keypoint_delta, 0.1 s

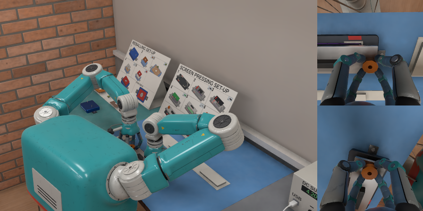R -34 882 1120, -1 100 -1, -100 -1 -8, 30, tips 0 -22 124, 21 0 123, 0 21 123, -23 0 123. L -141 878 1289, 0 100 -1, -97 1 23, 30, tips 0 22 123, 21 0 122, 0 -22 123, -23 0 123. Base. Camera 938, -1 47 88, 100 3 0

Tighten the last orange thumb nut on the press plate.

R501500500498501531500501472t500494500i506500500m500505500r494500500 L501500501493500473505501526t500504500i503500500m500496500r497500499 B500500500
